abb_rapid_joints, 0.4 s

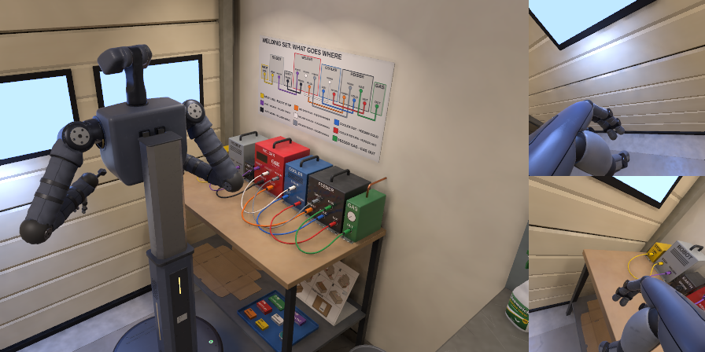R joints -32 20 -16 142 -27 -84 72, 304 -245 986, 14 9 -99, 70 -71 3, 62, tips 14 8 124, 24 85 126, 6 86 125, -10 40 66, -22 39 59. L joints -26 40 -37 143 -29 -83 85, 290 201 987, 16 -11 -98, -87 -49 -9, 23, tips 15 -28 124, 23 -66 125, 6 -66 125, -10 -40 66, -21 -39 59. Torso joints 885. Base. Camera -1398 636 1938, 68 -59 -44, -64 -76 3
T_ROB_R: MoveAbsJ [-32.2,19.7,-16.1,141.8,-26.6,-83.9,71.8], vmax, fine, tool0;
T_ROB_R: g_MoveTo 62.2;
T_ROB_R: Set_thumb [14.5,8.2,124.3];
T_ROB_R: Set_index [24.1,85.3,125.7];
T_ROB_R: Set_middle [6.3,85.5,125.2];
T_ROB_R: Set_ring [-10.0,40.3,66.2];
T_ROB_R: Set_little [-21.6,39.4,59.4];
T_ROB_L: MoveAbsJ [-25.8,39.6,-36.9,143.1,-28.9,-83.0,84.8], vmax, fine, tool0;
T_ROB_L: g_MoveTo 23.2;
T_ROB_L: Set_thumb [14.8,-27.9,124.0];
T_ROB_L: Set_index [23.4,-66.2,125.1];
T_ROB_L: Set_middle [6.0,-66.0,124.8];
T_ROB_L: Set_ring [-10.2,-40.4,65.8];
T_ROB_L: Set_little [-21.2,-39.1,59.5];
Set_torso [885.1];
Set_base [0.0,0.0,0.0];

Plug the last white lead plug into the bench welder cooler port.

T_ROB_R: MoveAbsJ [-36.2,24.5,-23.8,143.2,-30.3,-74.6,69.1], vmax, fine, tool0;
T_ROB_R: g_MoveTo 61.9;
T_ROB_R: Set_index [24.1,85.5,125.7];
T_ROB_R: Set_middle [6.3,85.7,125.2];
T_ROB_R: Set_ring [-10.0,40.4,66.3];
T_ROB_R: Set_little [-21.2,39.3,58.8];
T_ROB_L: g_MoveTo 23.8;
T_ROB_L: Set_thumb [15.0,-28.0,124.1];
T_ROB_L: Set_index [23.4,-66.3,125.1];
T_ROB_L: Set_middle [6.0,-66.1,124.8];
T_ROB_L: Set_ring [-10.2,-40.3,65.6];
T_ROB_L: Set_little [-21.5,-39.2,58.9];
Set_base [0.2,0.0,0.0];
